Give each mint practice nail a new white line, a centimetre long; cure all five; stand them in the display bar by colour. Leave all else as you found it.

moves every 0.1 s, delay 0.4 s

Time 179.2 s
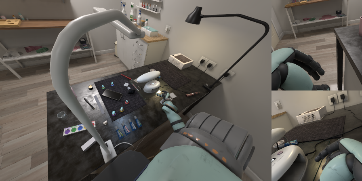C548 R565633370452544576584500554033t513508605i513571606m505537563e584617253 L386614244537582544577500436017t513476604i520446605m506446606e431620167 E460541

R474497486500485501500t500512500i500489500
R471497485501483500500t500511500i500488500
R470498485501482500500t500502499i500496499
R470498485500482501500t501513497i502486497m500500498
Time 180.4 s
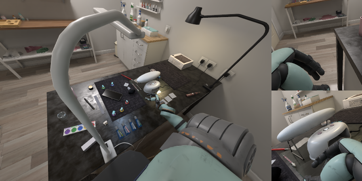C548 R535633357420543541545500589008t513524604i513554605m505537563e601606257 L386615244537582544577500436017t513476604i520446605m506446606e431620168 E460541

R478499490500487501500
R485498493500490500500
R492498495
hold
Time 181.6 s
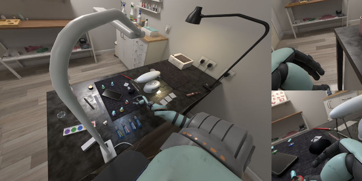C548 R511634346410542506507500600010t513523605i513555605m505537563e606600275 L386614244537582544577500436017t513476604i520446605m506446606e431620167 E460541

R491500500
R494500500
R497500499
hold
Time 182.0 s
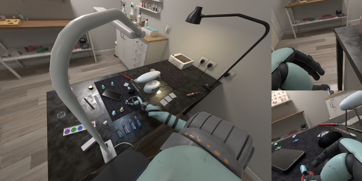C548 R503638347409542506506500600010t513523605i513555605m505537563e599607276 L386614244537582544576500436017t513476604i520446605m506446606e431620167 E460541

R500498500
hold
Rt500505499i500499500
Rt500507499i500496500
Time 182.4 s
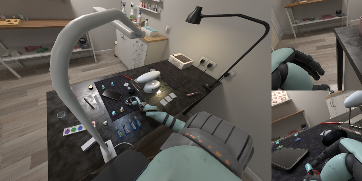C548 R501639347409542506506500600010t513523605i513555605m505537563e597609277 L386614244537582544576500436017t513476604i520446605m506446606e432620167 E460541

Rt500506500
Rt500504500i500496500
Rt500503500i500496500
Rt499504500i500496500
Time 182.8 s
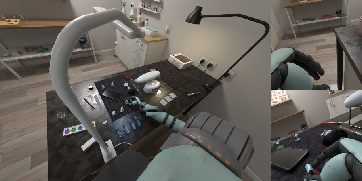C548 R501639347409542506506500600007t513526604i513555605m505537563e596609277 L386614244537582544576500436017t513476604i520446605m506446606e431620167 E460541

Rt500504500i501496500
Rt500501500i501495500
Rt500503499i500497499m500500499
Rm500500498
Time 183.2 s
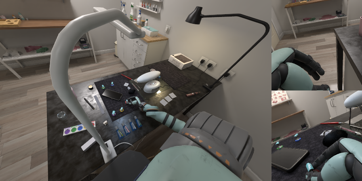C548 R501639347409542506506500600000t513531604i513550605m505537563e596609277 L386614244537582544576500436017t513476604i520446605m506446606e431620167 E460541

Rt500506499i500496499m500500497
hold
hold
hold
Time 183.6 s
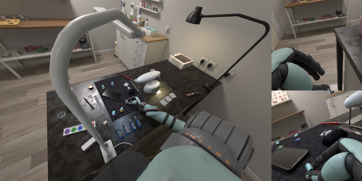C548 R501639347409542506506500600000t513532605i513548606m505537562e596609277 L386614244537582544576500436017t513476604i520446605m506446606e431620167 E460541

hold
R504490500500502500500
R510482503500504500500
R522482508501509501500
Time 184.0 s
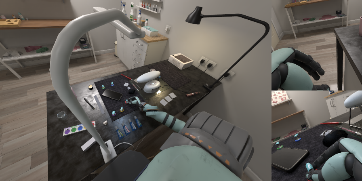C548 R501639347409542506506500600000t513533605i513548606m505537559e596609277 L386614244537582544576500436017t513476604i520446605m506446606e431620167 E460541

R534486513501514502500e504501476
R540491515501517502500e500503472
R542495516501518502500t501504498i501495498m500500499
R543498517501519502500
